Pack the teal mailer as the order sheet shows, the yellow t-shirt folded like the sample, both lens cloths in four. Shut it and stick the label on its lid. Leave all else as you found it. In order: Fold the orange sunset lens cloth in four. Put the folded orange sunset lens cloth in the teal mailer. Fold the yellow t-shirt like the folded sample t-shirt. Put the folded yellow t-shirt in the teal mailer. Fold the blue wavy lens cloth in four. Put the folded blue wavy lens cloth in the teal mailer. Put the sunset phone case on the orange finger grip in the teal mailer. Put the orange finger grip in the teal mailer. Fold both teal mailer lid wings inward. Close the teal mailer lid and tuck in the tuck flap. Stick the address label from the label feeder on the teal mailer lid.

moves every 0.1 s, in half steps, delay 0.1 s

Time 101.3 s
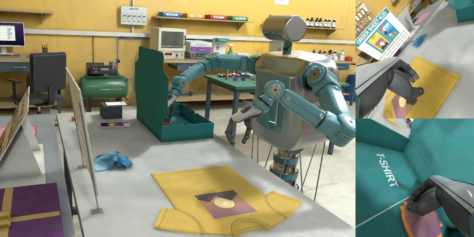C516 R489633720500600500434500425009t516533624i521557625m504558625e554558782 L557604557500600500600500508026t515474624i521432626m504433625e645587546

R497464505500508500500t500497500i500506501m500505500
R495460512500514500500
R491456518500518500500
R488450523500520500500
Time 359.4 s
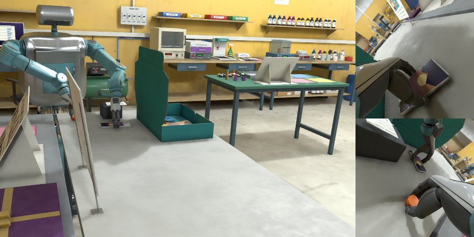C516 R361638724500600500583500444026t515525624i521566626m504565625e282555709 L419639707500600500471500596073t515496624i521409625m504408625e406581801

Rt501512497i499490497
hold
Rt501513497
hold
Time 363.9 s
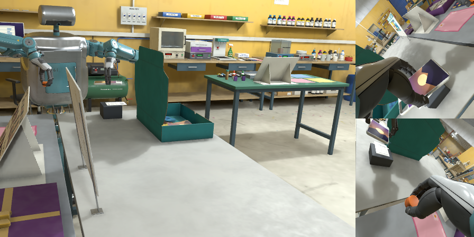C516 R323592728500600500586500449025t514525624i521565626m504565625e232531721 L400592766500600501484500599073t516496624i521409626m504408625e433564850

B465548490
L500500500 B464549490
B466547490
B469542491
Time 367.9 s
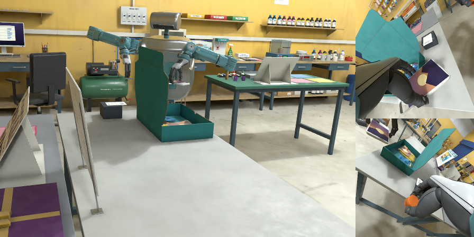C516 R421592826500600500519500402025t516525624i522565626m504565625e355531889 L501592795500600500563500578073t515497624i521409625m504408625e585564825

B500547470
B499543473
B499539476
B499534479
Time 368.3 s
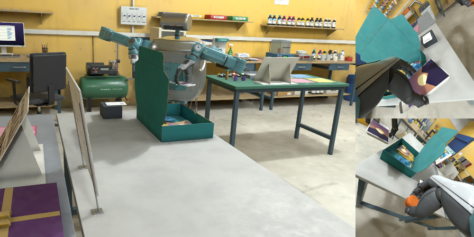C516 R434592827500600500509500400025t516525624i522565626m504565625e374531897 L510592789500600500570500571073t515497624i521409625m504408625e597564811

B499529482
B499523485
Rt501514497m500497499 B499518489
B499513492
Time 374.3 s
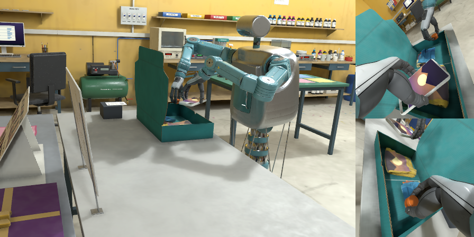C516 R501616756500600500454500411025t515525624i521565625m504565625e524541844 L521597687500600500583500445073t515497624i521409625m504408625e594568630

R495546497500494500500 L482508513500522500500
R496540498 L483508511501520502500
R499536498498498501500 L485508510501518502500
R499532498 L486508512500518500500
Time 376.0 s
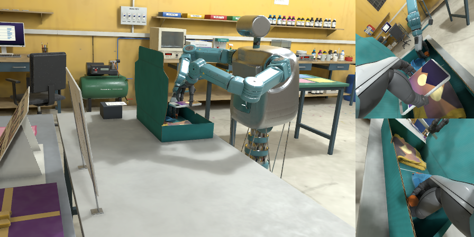C516 R500637755500600500459500409025t515525624i521565625m504565625e521553839 L512602694500600501554500416073t515497624i521409625m504408625e582571638

hold
Rt501507499i499494499m500499500
Rt501500500i500499500m500500499
Rt500499500i500501500m500501500
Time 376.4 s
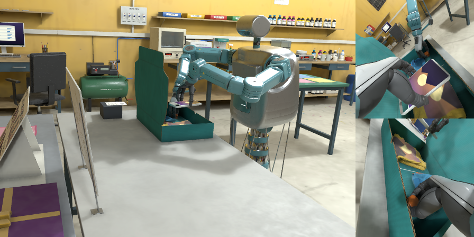C516 R499637755500600500459500409026t515524625i521566626m504565625e521553839 L512602694500600501554500416073t515497624i521409625m504408625e582571638

Rt500499500i500501500m500502500
Rt500498500i500502500m500503501
Rt500498500i500503500m500503500
Rt500492500i500510500m500510500
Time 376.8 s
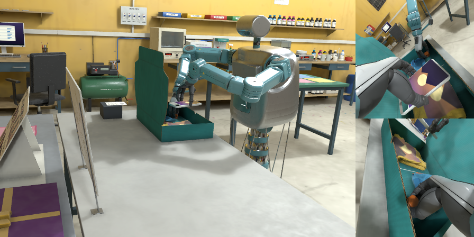C516 R500637755500600500459500409030t515522625i521567626m504567625e521553839 L512602694500600501554500416073t515497624i521409625m504408625e582571638

Rt500492500i500511500m500510500
Rt500495500i500508500m500508500
hold
hold
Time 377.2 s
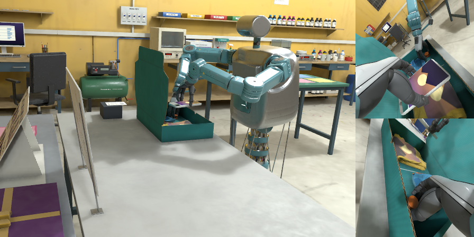C516 R500637755500600500459500409048t515515625i522579626m504578626e521553839 L512602694500600501554500416073t515497624i521409625m504408625e582571638

hold
Rt500501500
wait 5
R500490500 L498500504500502500500
R501478502 L495500507500504500500t499486500m501504501
R500466503 L493502511500504500500
R498458501 L493502514500504500500
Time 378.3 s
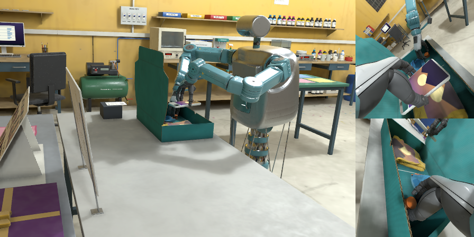C516 R500635755500600500458500409048t515516625i522579626m504578626e521552840 L511602695500600501553501415073t515496624i521409625m504408626e582571639

R500452500 L490502516500506500500
R500450500 L490502519498506501500
R497450505500502500500 L487504524498506501500
R495448512500506500500e513466518 L483506533500506500500
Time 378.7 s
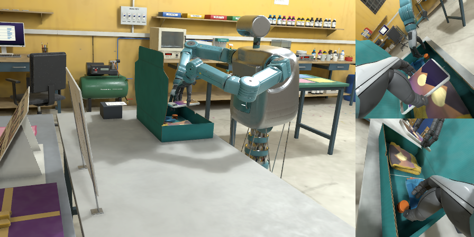C516 R499624755500600500458500409048t515516625i522579626m504578626e522546842 L509602699500600500549500413073t514496624i521409625m505408626e579572641

R489444525497510500500 L478508542500508500500
R486440536497514500500 L476510549500508500500t502486500m500505499e464496535
R482440544497518503500 L473512555500508500500e466496540
R484440545497520503500 L473516557500508500500e465502545
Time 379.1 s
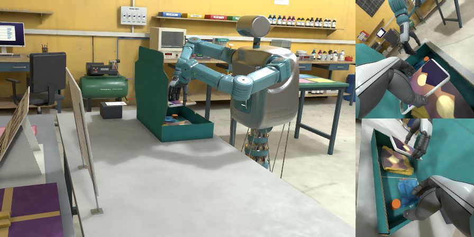C516 R497612761499600498451498413048t515516625i522579626m504578626e526540848 L505604708500600500544500410073t514496624i521409625m505408626e573572648

R484444545497520503500 L474518553500506500500e469504544
R482450544496518501500 L478520548500506500500e474504540
R481454542497516503500 L479522544
R481458542497516503500 L480526541500504503500
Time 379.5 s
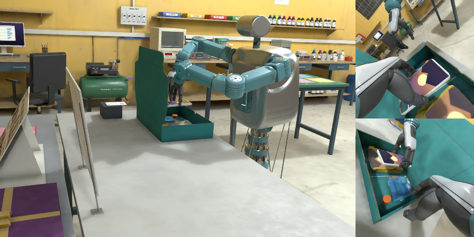C516 R494601771497600495439495421048t515516625i522579626m504578626e534538857 L500608719500600500540500408073t515497624i521409625m505408626e566572657

R479460544497516503500 L480532538
R478462542498516501500 L481538537500502500500
R477466541498516501500 L484540534500502500500
R477468538497516503500 L486540530500502500500
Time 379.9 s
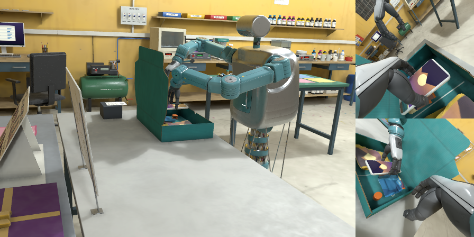C516 R489592780495600494431492428048t515516625i522579626m504578626e540539864 L496615727500600500538500408073t515497624i521409625m505408626e563574665

R482474534498514504500 L488538523500502500500
R485478526500510503500 L492534515
R487482519498508501500 L496530508
R490484513498508501500 L498528504
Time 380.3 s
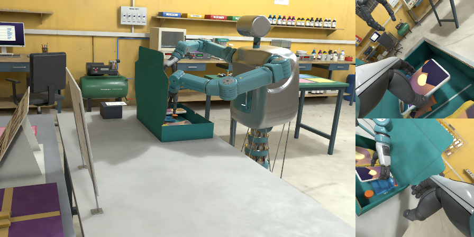C516 R486587786492599493425490435048t515516625i522579626m504578626e544540868 L494623732500600500537500407073t515497624i521409625m505408626e561577672

R492486512498508501500 L500528503
R493488511500506503500 L498526501
R492488509500506503500 L498526501
R494490508498506501500 L500524503
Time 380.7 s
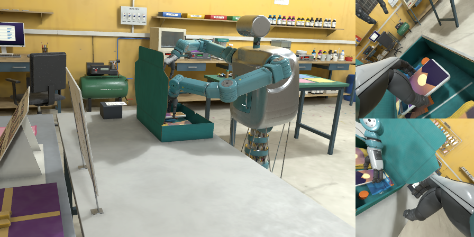C516 R484584789490599493422488439048t515516625i522579626m504578626e546541869 L494629732500600500537500407073t515497624i521409625m505408626e562580673

R495492507498504501500 L501520502
R497494505498504501500 L500518500
R497494505 L500514500
R498496504 L498510501
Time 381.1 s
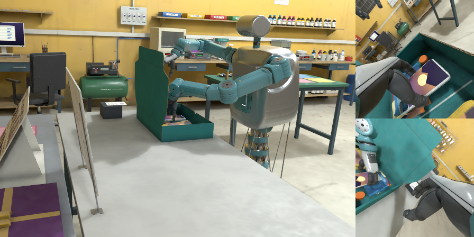C516 R483582790489599492420487442048t515516625i522579626m504578626e546541870 L494633733500600500537500407073t515497624i521409625m505408626e562582675

L498506501
R500498500 L500502500
hold
hold
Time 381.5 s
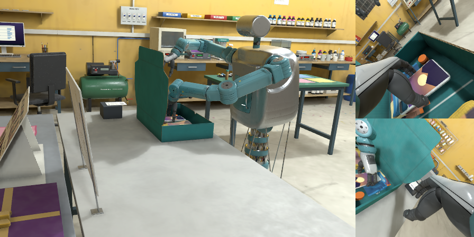C516 R483582790489599492420487442048t515516625i522579626m504578626e547541870 L494634733500600500537500407073t515497624i521409625m505408626e562583675

hold
L500502500498500504500
L501504502498500507500
L501504502496500508500
L501504502496500508500
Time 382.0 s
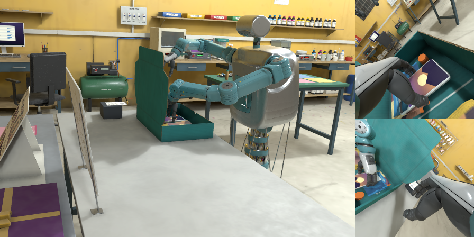C516 R483582790489599492420487442048t515516625i522579626m504578626e547541870 L494634733497600499537500407073t515497624i521409625m505408626e563583674

hold
L502502499
hold
hold
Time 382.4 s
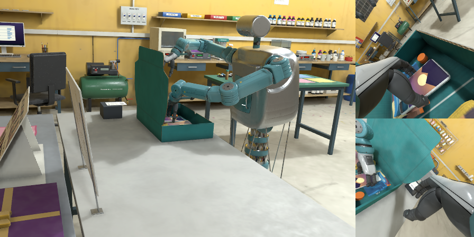C516 R483582790489599492420487442048t515516625i522579626m504578626e547541870 L494635733494600498537500407073t515497624i521409625m505408626e563584673

hold
Lt501493500i500505500m500502500
Lt501500500i500501500m500501500
Lt500501500i500499500m500499500
Lt500501500i500498500m500498500
Lt499501500i500497500m500497500
Lt500502500i500497500m500497500
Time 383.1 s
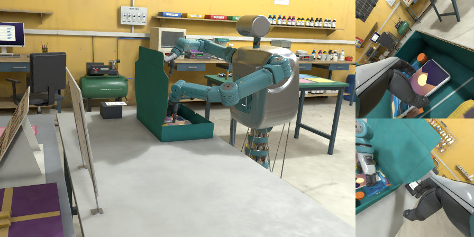C516 R483582790489599492420487442048t515516625i522579626m504578626e547541870 L494635733494600498537500407077t516499624i521407625m505406626e564584673

Lt500507500i500494500m500494500
Lt500506500i500496500m500496500
hold
hold
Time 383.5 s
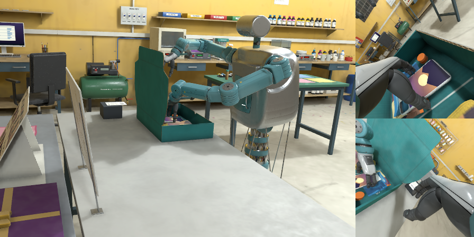C516 R483582790489599492420487442048t515516625i522579626m504578626e547541870 L494635733494600498537500407090t515506624i521401625m504401626e563584673

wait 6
L500490500
L499480498e496484493
L499470498
L499464498
L500460500500500497500
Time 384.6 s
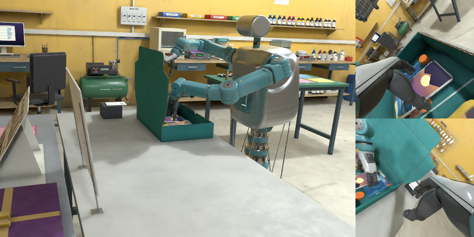C516 R483582790489599492420487442048t515516625i522579626m504578626e547541870 L494631733494600498537500407090t515506624i521401625m504401626e563582672

L500458500
L503458495503496497500
L505456488503492497500
L512454477503486497500
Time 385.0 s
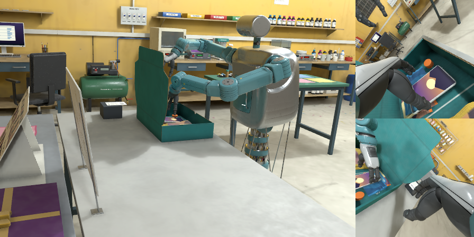C516 R483582790489599492420487442048t515516625i522579626m504578626e547541870 L494623732495600498538500408090t515506624i521401625m504401626e562578670

L515452469503480497500
L521450456503474497500
L524448451503470497500
L527450448503468497500e532480439
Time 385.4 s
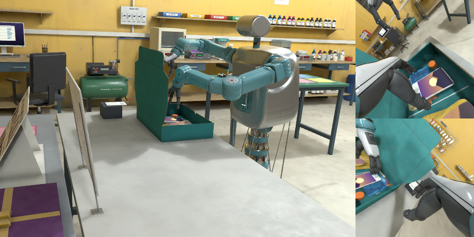C516 R483582790489599492420487442048t515516625i522579626m504578626e547541870 L497613726497600500550501414090t515506624i521401625m504401626e565575661

L527452445504468499500e533478440
L529454444504468499500
L529458444503468500500
R500500500 L529462444503470500500
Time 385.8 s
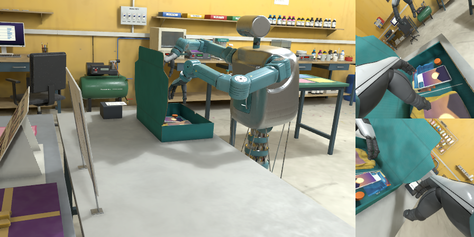C516 R483582790489599492420487442048t515516625i522579626m504578626e547541870 L503602714497600502569503428090t515506624i521401625m504401626e572571649

L529464444503472500500
L529466441501470502500
L531468437501468502500
L534470435501468502500
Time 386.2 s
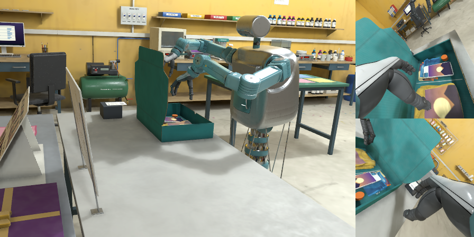C516 R483582790489599492420487442048t515516625i522579626m504578626e547541870 L508594702496600503583505445090t515506624i521401625m504401626e580568639

L535472433501468502500
L535472431500468503500
L534472432500470503500e557480465
L535474433501470502500e559478468
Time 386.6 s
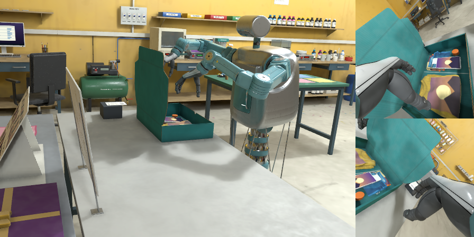C516 R483582790489599492420487442048t515516625i522579626m504578626e547541870 L515588688493600503594508466090t515506624i521401625m504401626e591565631

L534478435501472502500
L531480437500474503500
L529482439500476503500
L529482441500478503500
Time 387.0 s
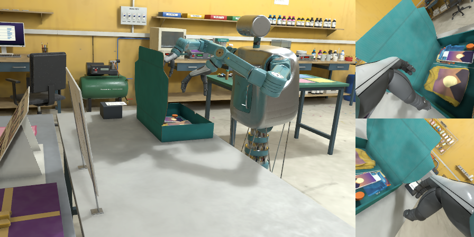C516 R483582790489599492420487442048t515516625i522579626m504578626e547541870 L522583674490600502599510486090t515506624i521401625m504401626e603562625

L529484441500480503500
L529486441500482503500
L527486443500482503500
L526486447498482501500
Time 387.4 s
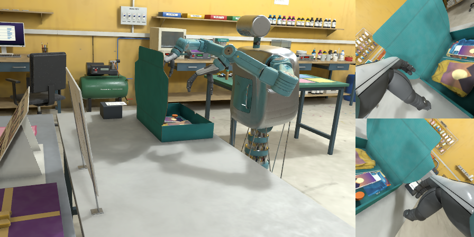C516 R483582790489599492420487442048t515516625i522579626m504578626e547541870 L528580661488599500599512501090t515506624i521401625m504401626e614559621

L524488451498484501500
L519490460501488502500
L512494471501492502500
L505498485
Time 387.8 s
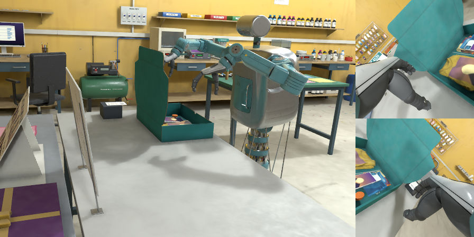C516 R483582790489599492420487442048t515516625i522579626m504578626e547541870 L532577651486599499598514513090t515506624i521401625m504401626e623557620

hold
L500500500
hold
hold
R491486492496504498500t500505500i500494500m500495500 L492488499503496500500t500493500i500506500m500505499
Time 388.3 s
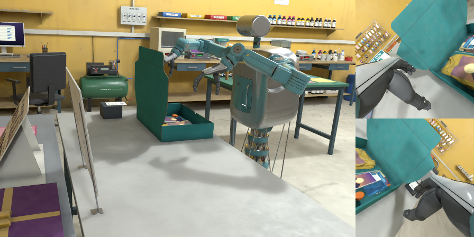C516 R483582790489599492420487442048t515516625i522579626m504578626e547541870 L533577649486599498598514514090t515506624i521401625m504401626e624557620

R482472481493508495500 L480476496508492501500t500488500i500512500m500511499
R474458472488510492500t500505500i500494500m500495500e481470477 L471464493514490504500t500487500i500513500m500512500
R468450469485512492500t500503499i500497499m500499499e478466471 L468458493517490504500t500488500i500512500m500513500
R465440464484514490500t500508498i499494498m500497499e476462465 L465452493520488504500t500487500i500513500m500512500
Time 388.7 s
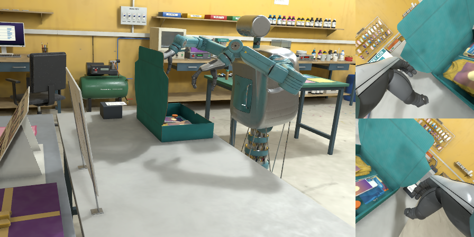C516 R479575786493599486416486448037t515520625i521572626m504573625e544537867 L529571648485599505597514521066t515494624i521414625m505412625e620557620

R462436461482514489500t500501500i500499500m500499500e475462461 L460448490521486506500t500488500i500512500m500512500
R458436460481516490500 L454446489521486506500t500490500i500505500m500510500e457482508
R454438461481516490500 L454448489519486507500t500498500i500505500m500505500
R451444461482514491500i500501500 L453454488516486507500t500498500m500503500
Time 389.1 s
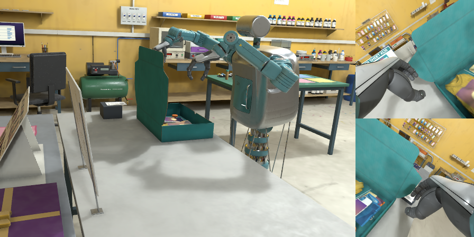C516 R470562778498597474410487459034t515522624i521571626m504572625e538530859 L520560647480596518594513532039t515480624i521425625m505427625e612555621

R450454463485512495500 L451462486515488505500t500501500i500501500m499500500
R450466466489508496500 L450472485512492505500t500495500i500503500m500502500
R448478470493506498500 L450480485507496505500t499500500i500501500m500499500
R443490473 L446492480503498503500t500495499i500504499m500502500
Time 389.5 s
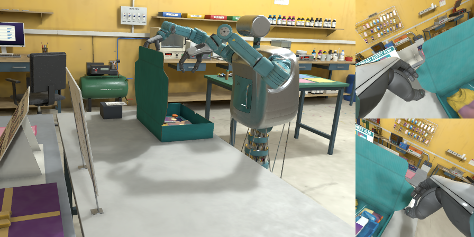C516 R461554771500594465407488466035t515522625i521571625m504572625e532525849 L511553645476594526591512540037t515480624i521428625m504428625e603552624

R437498475 L440498475t500499500i500499500m500500501
R434504475498500501500 L434502475m500501500
R435506473 L434504475
R448506479 L446506480
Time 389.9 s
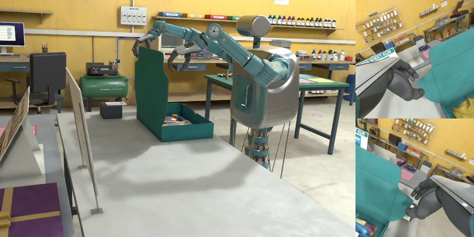C516 R446552765500593464406487468035t515522625i521571625m504572625e525526837 L496552640475593527591513541034t515477624i521429625m504429625e593551629

R463506484e487502456 L461508486
R481512490 L479514494
R495518494 L491518502
R503522495 L498522507
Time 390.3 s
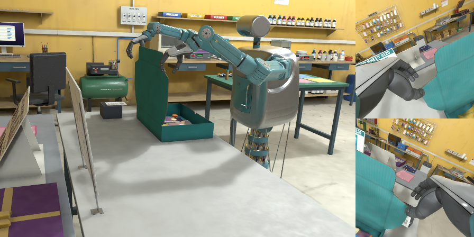C516 R440555762500593464406487468035t515522625i521571625m504572625e522527827 L489555637475593527590513541034t515477624i521428625m504429625e586550633

R503520495500500500500 L498520507
R502512496 L498512504
hold
hold
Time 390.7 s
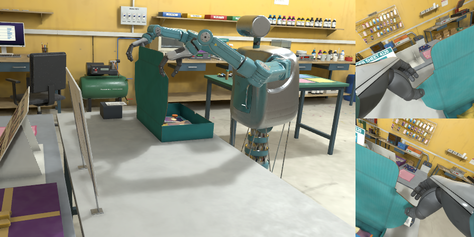C516 R440558761500593464406487468035t515522625i521571625m504572625e521528828 L489558639475593527590513541034t515477624i521428625m504429625e586552632

L501500502
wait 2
R502508496t500506500i500495500m500495500 L498508501t500495500i500505500m500505500
R503518495 L497516505
R502526493i500495500m500495500 L496524508t500495500i500505500
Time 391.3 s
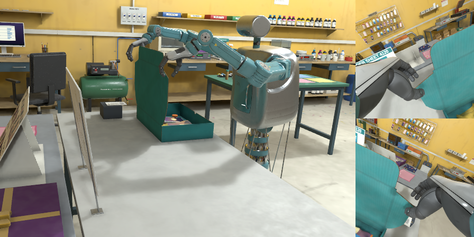C516 R440558760500593463406487468033t515523625i521570625m504571625e521529828 L489558639475593527590513541032t515477624i521429625m504430625e587553632

R504528492i500498500m500499500 L496528508t500498500i500501500m500501500
R504524492t500506498i500496499m500498499 L496526508t500494499i500504499m500502500
R502518493t500502500i500499500m500499500 L497518505t500499500i500501500m499500500
R502510496t500506499i500496499m500498500 L498510504t500495499i500504500m500502500
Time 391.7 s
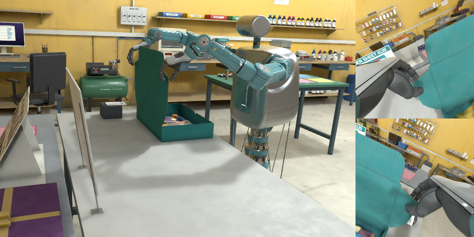C516 R441564759500593464406487468022t515529624i521565625m504566625e521530829 L488564641475593527590513541022t515471624i521434625m504434625e587556632

Rt501508498i500494498m500497499 Lt500502500i500500501m500501500
Rt500498500i500501500m500499500
Li500499500
hold
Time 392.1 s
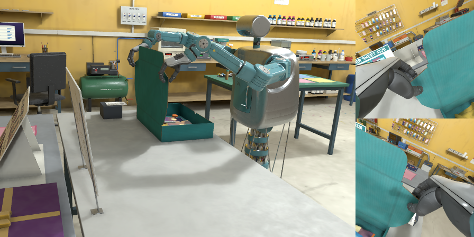C516 R441565758500593464406487468012t516535623i521560624m504564624e521531829 L488565641475593527590513541020t515470624i521436626m504435625e587556632

Rt500502501i500497501m500496501 Lt500496500i500506499m500505500
Ri500497500m500496500 Li500505500
Ri500495500m500495500 Li500505500m500505500
Rt500505500i500495500m500494500 Lt500497500i500504500m500505500
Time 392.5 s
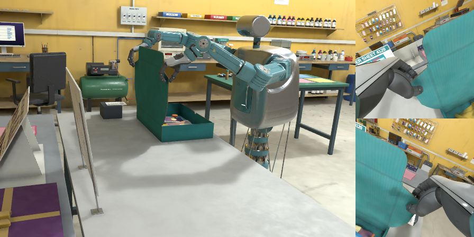C516 R441565758500593463406487468017t515531624i521563626m504563626e521531829 L488565641475593527590513541016t515470624i521438625m504438625e587556632

Rm500495500 Lt500497500i500505500m500505500
Rt499505500i500495500m500495500 Lt500497500i500505500m500505500
Rt499504500i500494500m500494500 Lt500497500i500505500m500505500
Rt500505500i500494500m500495500 Lt499497501i500505500m500505500
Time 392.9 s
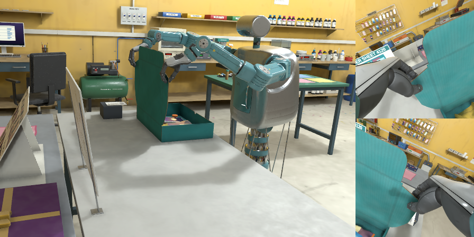C516 R441565758500593463406487468004t515537624i521557626m504556625e521531829 L488565641475593527590513541006t516465624i521445626m504445625e587556632

Rt500502499i500498499m500499499 Lt499497501
Rt501507497i499497498m500499498 Lt500496500i500501500m500500499
Rt501512495i499495497m500497498 L500502500t501495498i499504498m500502499
Rt501513495i499493497m500496498 Lt501491496i499507497m500504498
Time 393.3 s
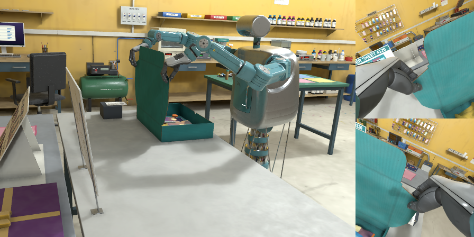C516 R441565758500593464406487468000t515538624i521553625m504553625e521531829 L488565641474593527590513541000t515463625i521448626m504448626e587556632

Lt501488495i499510496m500506498
hold
Lt501488496
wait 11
R498498501
hold
hold
R501498502
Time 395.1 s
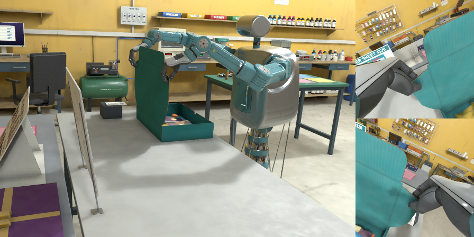C516 R441565758500593464406487468000t515540624i521553625m504553625e521531829 L488565641475593527590513541000t515462624i521449625m503449625e587556632

hold
Rm501495497
R501498502500504500500 L502500499500496500500e505492496
R503498503502508499500 L503500500502492499500
R505498503500514497500 L507500502502486499500
R507500502500518497500 L508500504500482497500
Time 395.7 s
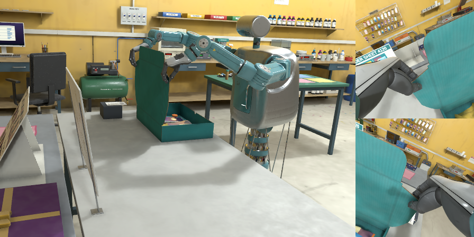C516 R442565758499593464405488471000t515540624i521553625m505554625e521530829 L488565641474593526589512544000t515462624i521449625m503449626e588555632

R508500504500520497500 L510500505502478496500
R511498504502524496500e510468497 L510500505502476496500
R513498502502526496500 L508500506503474497500t501487496m501506497
R514498501500528494500 L509500508503472497500
